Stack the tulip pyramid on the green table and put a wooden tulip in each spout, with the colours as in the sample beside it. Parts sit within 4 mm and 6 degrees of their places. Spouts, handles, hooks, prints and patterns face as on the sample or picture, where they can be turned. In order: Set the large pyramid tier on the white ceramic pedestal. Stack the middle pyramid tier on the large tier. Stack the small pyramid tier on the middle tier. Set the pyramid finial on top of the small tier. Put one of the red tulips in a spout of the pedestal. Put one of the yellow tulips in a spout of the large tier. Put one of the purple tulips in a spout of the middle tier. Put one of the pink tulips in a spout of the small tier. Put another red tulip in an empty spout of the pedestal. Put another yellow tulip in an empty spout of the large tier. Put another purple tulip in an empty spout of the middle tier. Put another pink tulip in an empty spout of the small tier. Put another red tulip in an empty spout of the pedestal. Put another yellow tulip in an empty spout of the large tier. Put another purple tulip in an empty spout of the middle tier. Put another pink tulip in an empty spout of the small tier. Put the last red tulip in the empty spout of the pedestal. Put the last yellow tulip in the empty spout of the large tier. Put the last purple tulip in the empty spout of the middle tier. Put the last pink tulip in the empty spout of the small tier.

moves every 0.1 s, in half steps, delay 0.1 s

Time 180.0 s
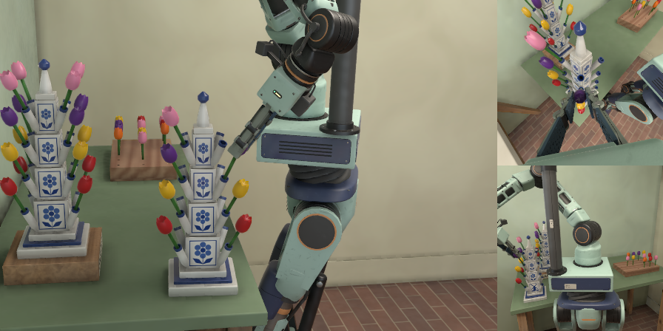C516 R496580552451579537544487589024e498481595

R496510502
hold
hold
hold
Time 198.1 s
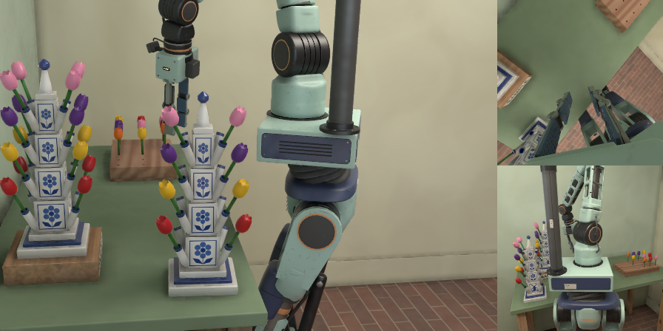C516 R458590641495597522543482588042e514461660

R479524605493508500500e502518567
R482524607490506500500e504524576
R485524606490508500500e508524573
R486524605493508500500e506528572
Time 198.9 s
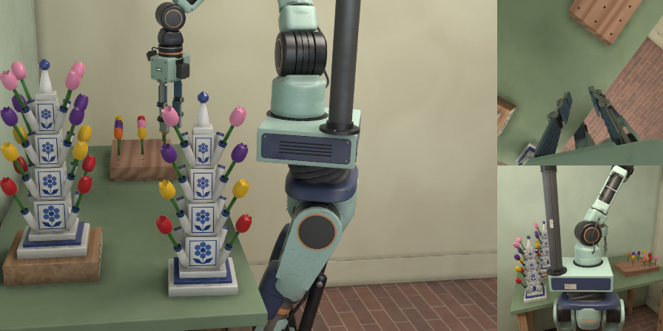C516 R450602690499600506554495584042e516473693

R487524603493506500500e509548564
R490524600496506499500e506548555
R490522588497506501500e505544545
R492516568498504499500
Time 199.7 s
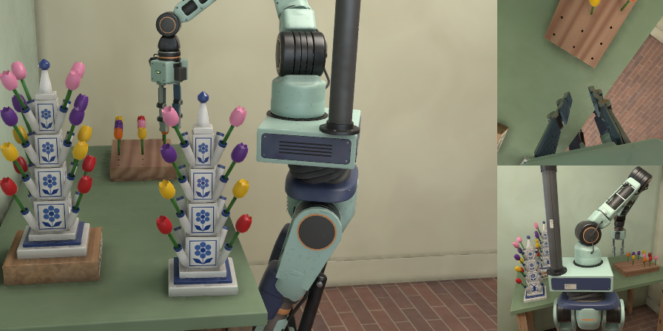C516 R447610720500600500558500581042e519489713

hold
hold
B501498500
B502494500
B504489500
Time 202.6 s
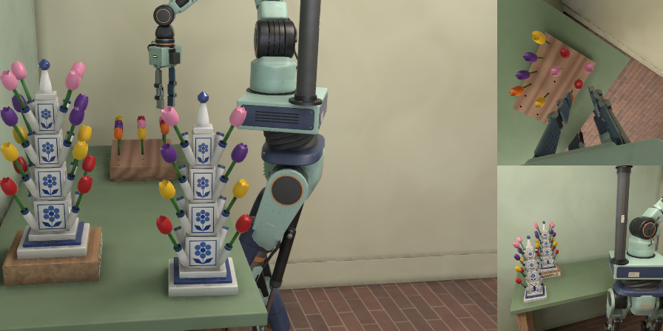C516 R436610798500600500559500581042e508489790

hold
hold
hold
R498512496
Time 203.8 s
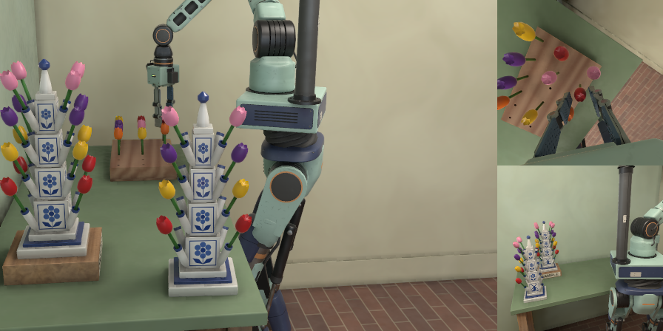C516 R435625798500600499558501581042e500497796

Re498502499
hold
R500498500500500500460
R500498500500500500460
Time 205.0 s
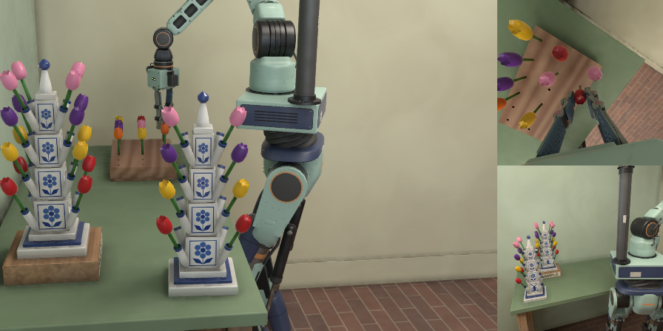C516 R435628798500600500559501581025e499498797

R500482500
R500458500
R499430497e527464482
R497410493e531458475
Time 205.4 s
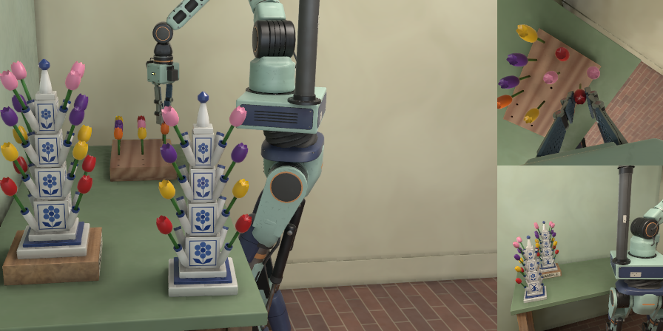C516 R435622798500600500559500581025e501496795

R482402480e522458469
R467404463498498499500
R463420441497498498500
R468438420495496497500
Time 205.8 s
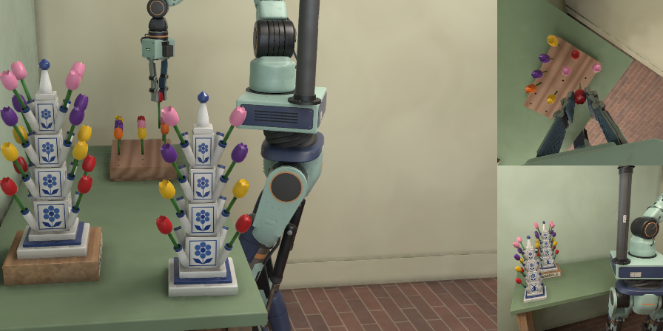C516 R430601792500600500558501581025e505486788

R482460403496496495500e479478471
R492476392495498494500
R501486389493498495500
R507494388492496494500e479486474
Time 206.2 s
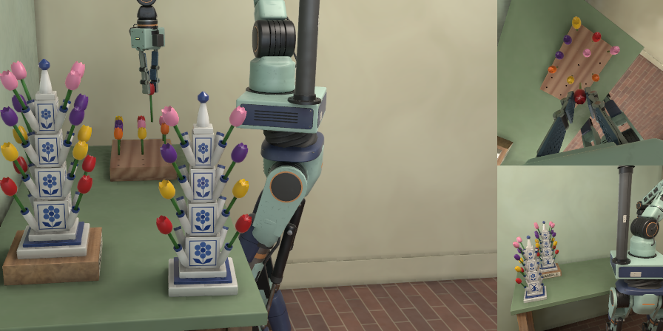C516 R427593770503600497556501583025e501480781

R510496386493496493500e477490477
R511498389495498494500e474492477
R511500389493498495500e471492475
R514500388492496494500e467494477
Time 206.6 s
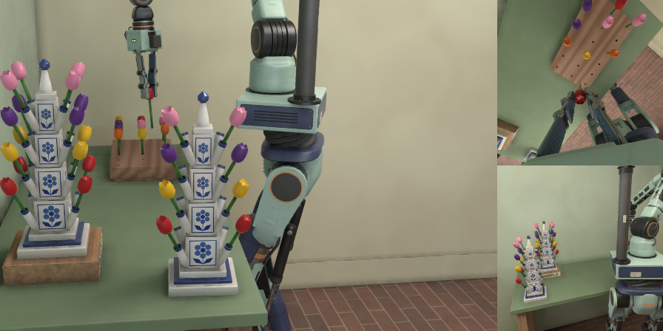C516 R429592746508599493554502584025e496477774

R513500390493496493500e463498477
R512500387495498494500e459502474
R511502389493498495500e458504473
R513502390492498494500e455506474
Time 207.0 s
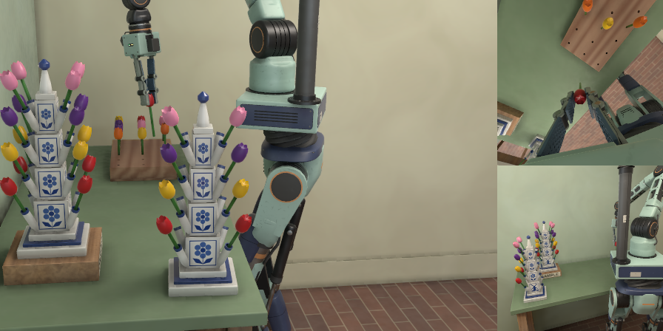C516 R432592721512599490553502585025e488476768

R513502390492498494500e452508472
R511502389493496495500e449512468
R513500390493496495500e447514464
R512500387492498494500e448516459
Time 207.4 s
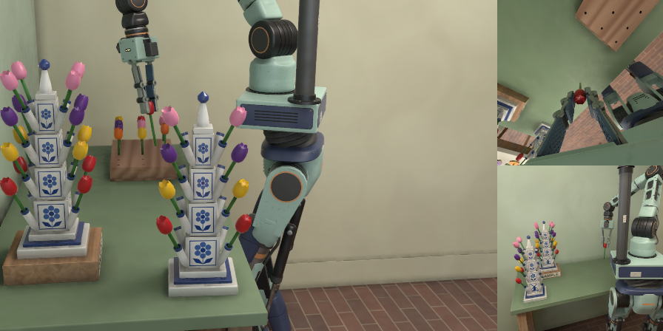C516 R435593697517598486550504586025e477478761

R512502387492498494500e447518457
R513502390493498495500e448520452
R513502390493498495500e450520449
R513500390493498495500e451524444
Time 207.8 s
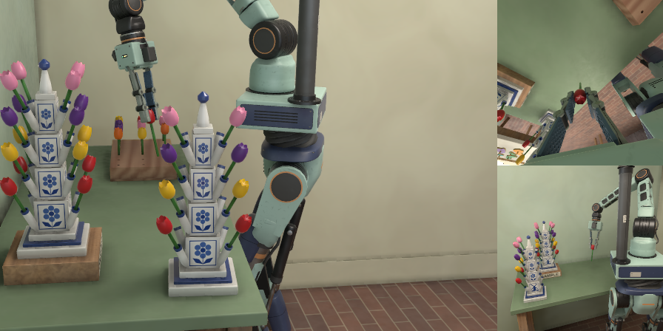C516 R438593672521596482549505587025e465482750

R512502387493498495500e451526440
R512502387493498495500e455528438
R513502390492498494500
R511502391491498496500
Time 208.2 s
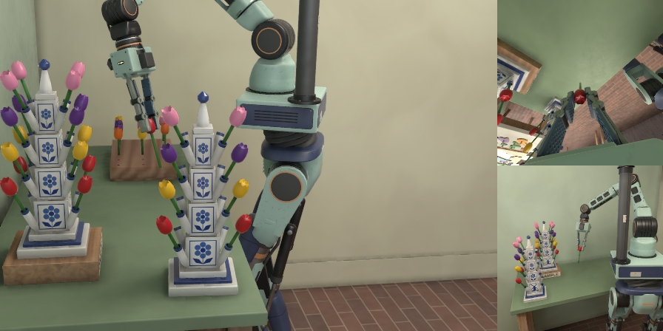C516 R441593648526594479548507588025e454488737

R513502390492496497500
R513502390493496495500e471538426
R514504388493498495500e472544425
R513508390493498495500e479544425
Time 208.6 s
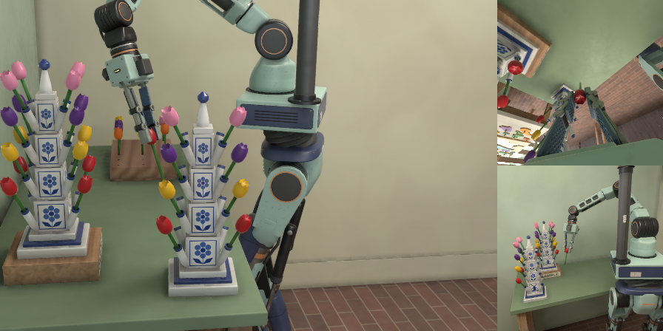C516 R443594623531592475546509589025e447495720

R514512391492498497500e486544422
R519518392492498497500e490548423
R521530403492500497500
R522540418492500497500
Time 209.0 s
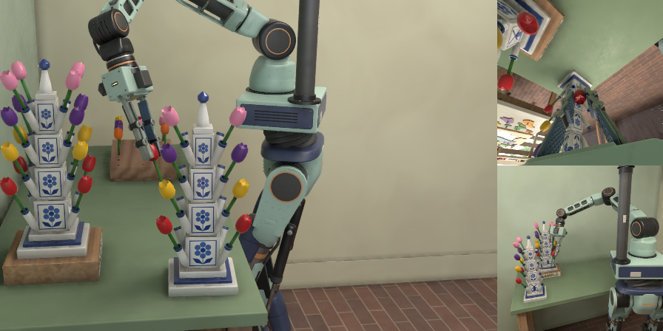C516 R447597599534590472544511589025e443506702

R519538448
R514532473
R506516492498500499500
hold
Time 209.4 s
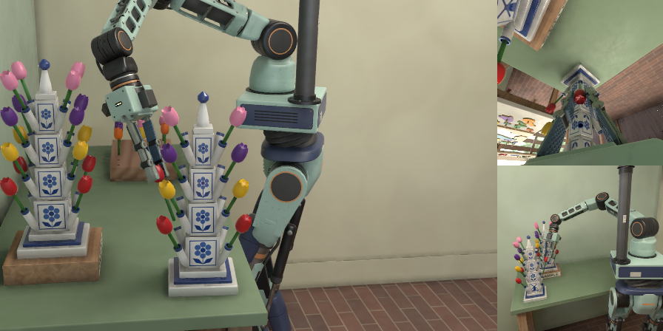C516 R451605589535589470544513589024e443513691

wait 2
R500500500
hold
R501506498
R507512497499500502500
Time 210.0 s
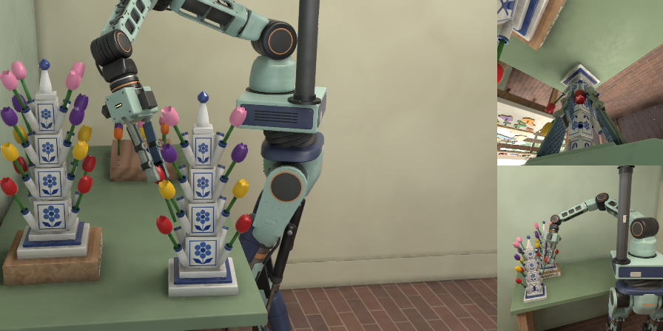C516 R451605589536588470544513589024e443514691

R509518494
R509520494
R508524491
R511528491
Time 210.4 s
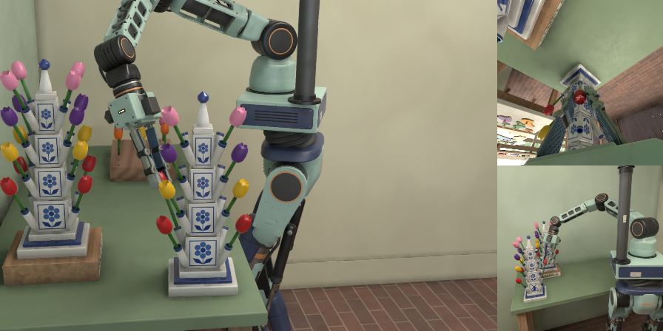C516 R453609588535588469544513589024e443515690

R513530492
R511528491
R507520493
hold
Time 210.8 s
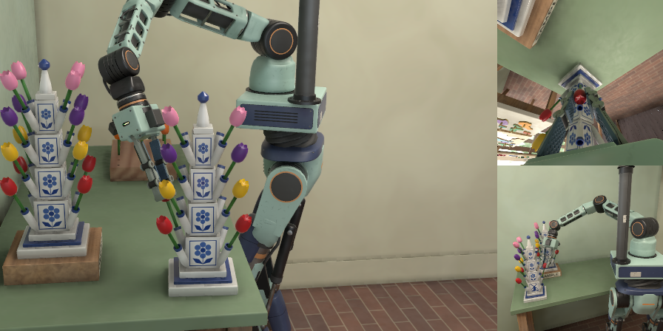C516 R455614586535588469544513589024e443518687

hold
hold
hold
R500500500502500501517
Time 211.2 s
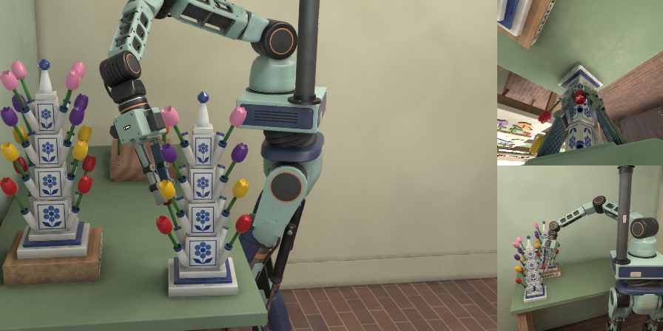C516 R456616586535588469544513589024e443519687

hold
hold
R500500500
hold
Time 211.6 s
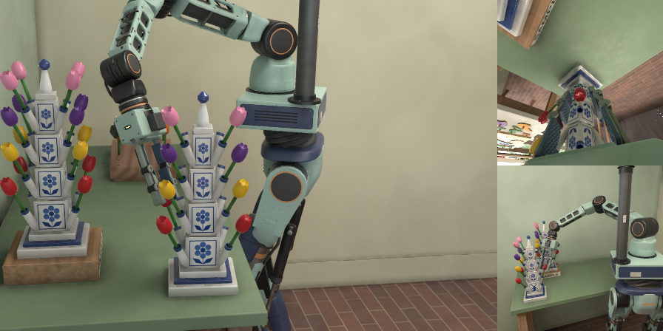C516 R456616586535589470544513589042e444519686

hold
R494484505e497496512
R485466514e495486521
R474446531502500501500e497470532
R468436546
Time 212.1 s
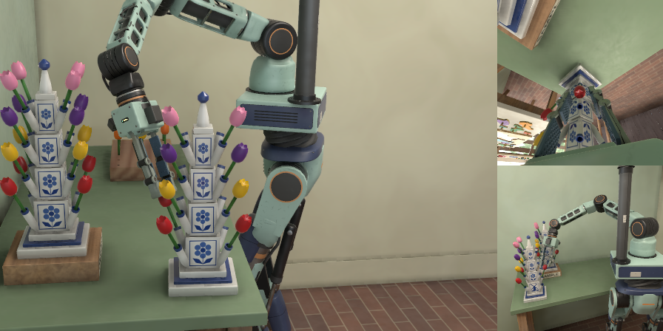C516 R454613587535589470544513589042e443517688

R470446572502498504500
R473462593504498505500
R476478605505498506500
R479488609507498505500e505460581
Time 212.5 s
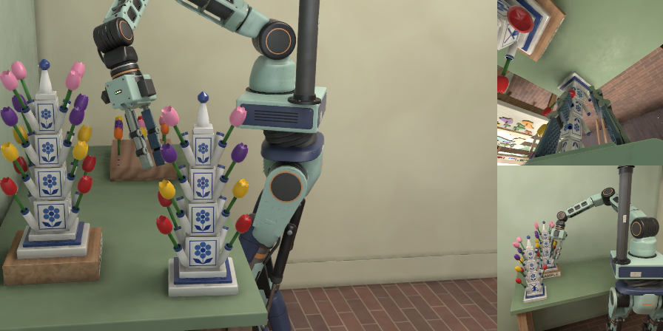C516 R447601605532591472543513589042e443506701

R481496608507498505500e507468578
R480500607505498506500e514466575
R482500607505498506500e519466571
R484500608507498505500e523468569
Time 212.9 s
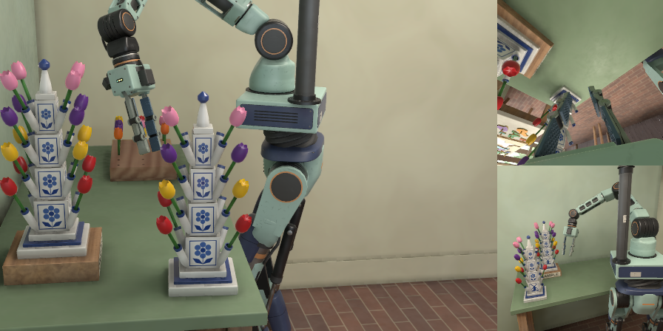C516 R443600626528593475542512590042e446497719

R484502608508498506500e525472566
R481502608508500506500
R481502608507500505500
R483502610505498506500
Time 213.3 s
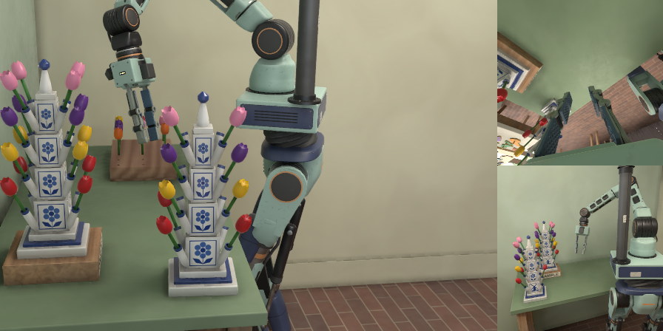C516 R440600649523595479541510591042e452490735

R484502608507498507500e537478559
R482502607508498506500
R483502610507498505500
R483502610507498505500
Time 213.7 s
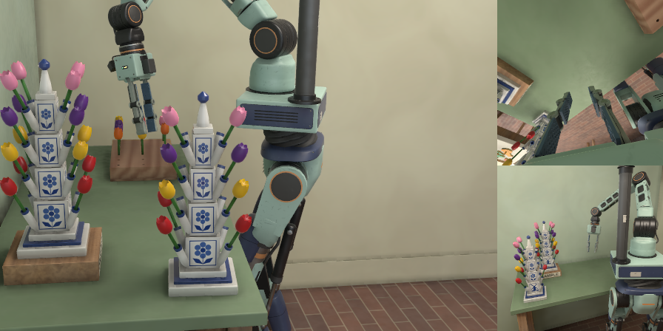C516 R436600673519597483540509591042e460485749

R484502608507498507500e543486547
R482502607507500507500e544490545
R483502610507500505500e544492542
R482502607507498505500e541492536
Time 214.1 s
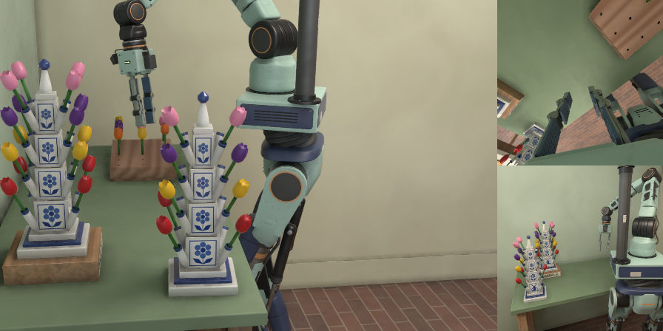C516 R432601700514598487539507592042e470482760

R481504608507498507500e542492534
R484504608507498507500e541496533
R484502608508498506500e537498530
R481504608508500506500e533500530
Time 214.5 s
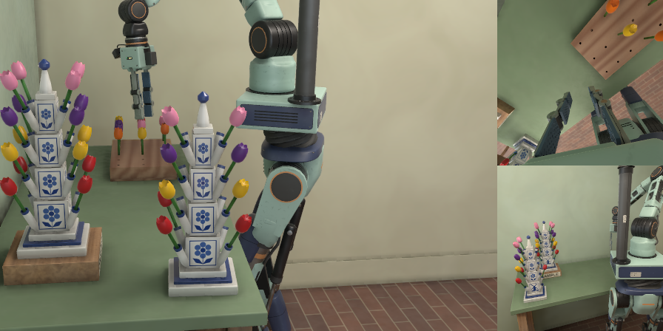C516 R428601724509599491537505593042e480481768

R481506608505500506500
R482508607505498506500
R485512606507498507500
R485518604507500507500e520516531
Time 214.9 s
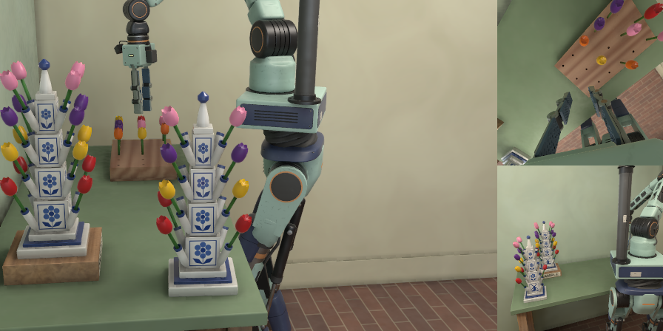C516 R424603748505600495536503593042e487482776

R484532594507500507500e508526535
R487546576
R491548545505498503500
R496538519
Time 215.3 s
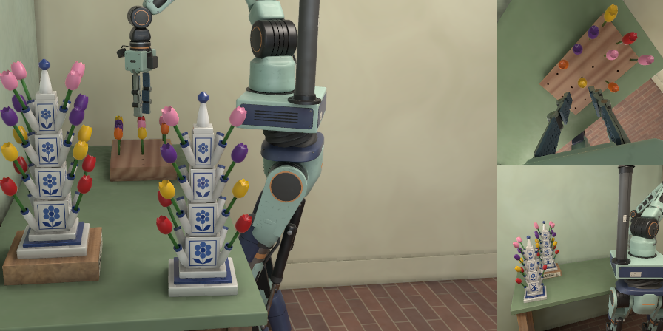C516 R421611766501600498536501593042e489487783

R499520502
R500506500
hold
hold
R498514499
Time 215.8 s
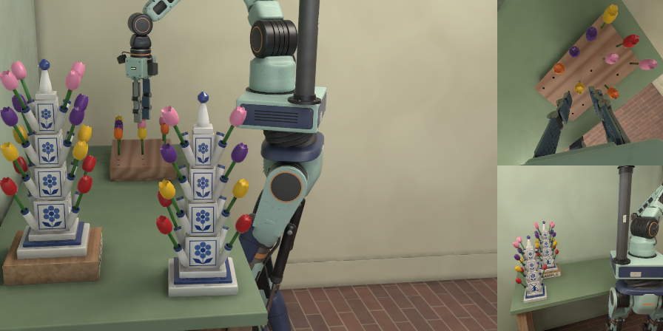C516 R421614768500600500535500594042e487489784

R498532499
R498546499
R500552500e478528511
R500544500e482526512
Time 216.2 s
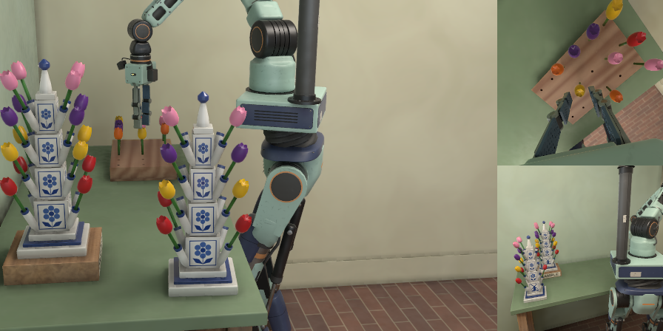C516 R420621767500600500535500594042e483492785

R500530500
R500516500
hold
hold
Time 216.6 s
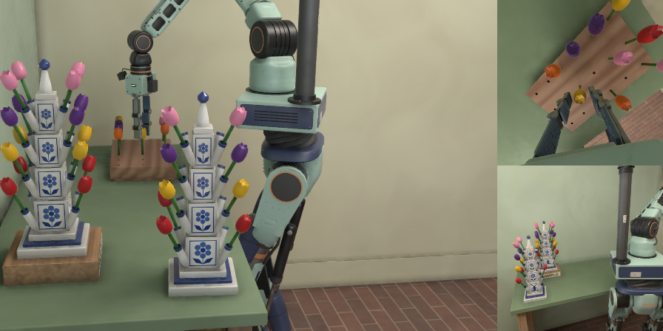C516 R420628767500600500535500594042e480496786

R500498500499502502460
R500500500500502500460
R500500500500500500461
hold
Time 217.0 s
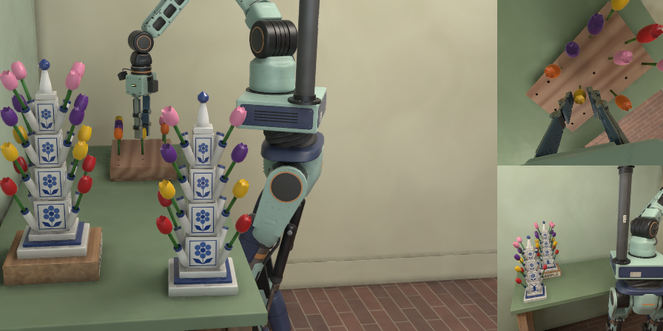C516 R420628767500600500536500593028e480496786

hold
hold
hold
hold
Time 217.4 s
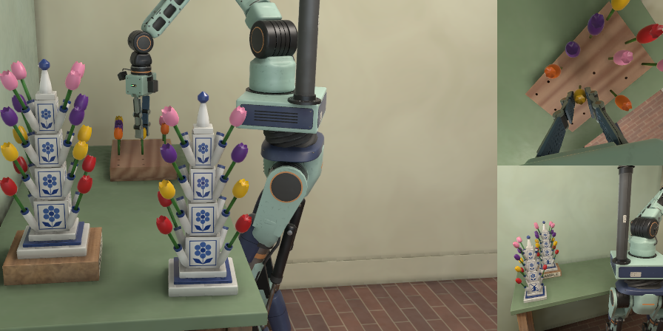C516 R420628767500600500535500594025e480496786

R500482500
R500460500
R501434498
R502418494e540458484
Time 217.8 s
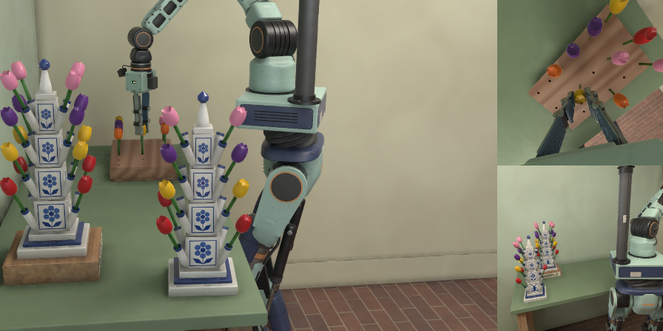C516 R420623767500600500535500594025e482494785

R504416473498500499500e536460479
R509426448498500496500e524462473
R514444423496500492500
R516460406493502493500
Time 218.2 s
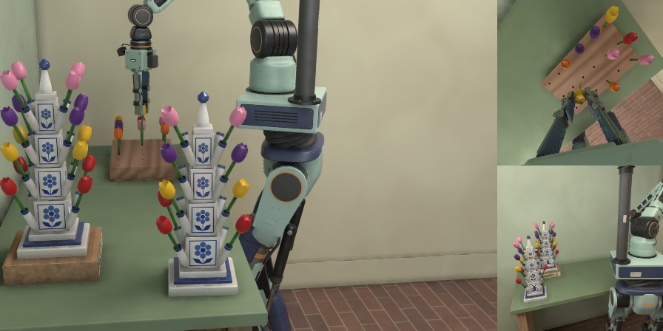C516 R421606762500600499536501593025e490484780

R514472398493502493500
R516476395495500494500e483486469
R516480395495500494500e478492473
R516482395493500493500e476494471
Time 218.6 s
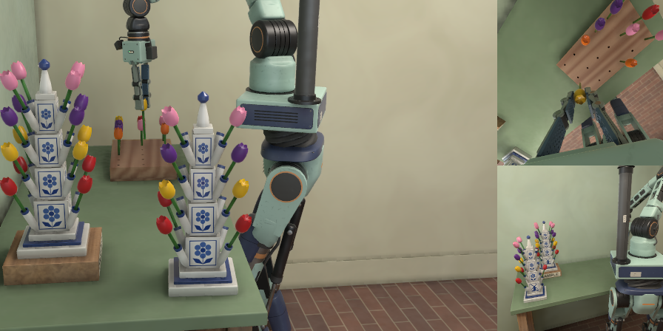C516 R425599740505600496536502593025e487479772

R518484393493502493500e472496471
R518484393493502493500
R516484395493502493500
R515486396495502494500
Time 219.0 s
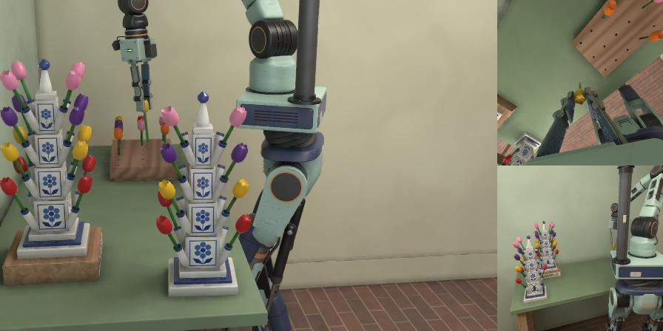C516 R429595717510599492537504593025e481477765

R515486396495500494500e464506468
R516484395493500493500e462510471
R518484393493502493500e461510466
R514486395493502495500e464508461
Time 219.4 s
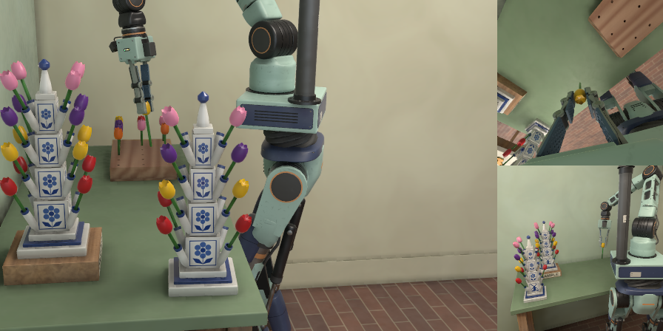C516 R433592693515598488538505592025e473478757

R515486394492502494500e462512457
R516484395493500493500e462514457
R516484395493500493500e462516452
R516486395495502494500e463516448
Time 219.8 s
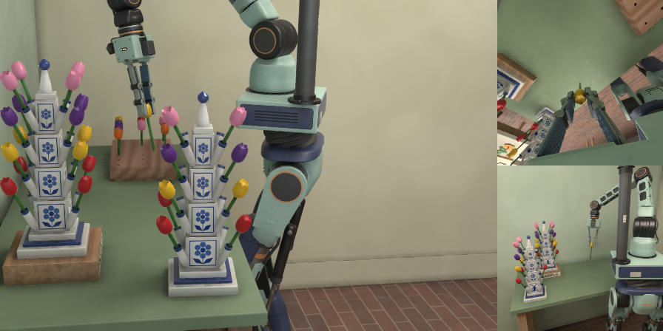C516 R436588670520597484539507592025e465480747

R516486395493502495500e464518446
R516486395493502495500e467518446
R518484393493502493500
R516486395493502493500
